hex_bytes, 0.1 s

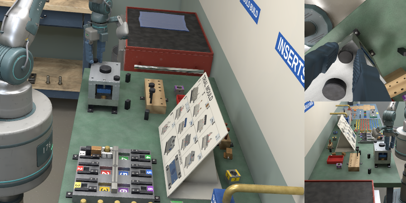R -151 812 1814, 1 100 1, 78 -1 62, 32. Base. Camera 967, 5 48 88, 99 -11 0

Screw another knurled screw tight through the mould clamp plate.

8317F48007F6806558A5E800800800
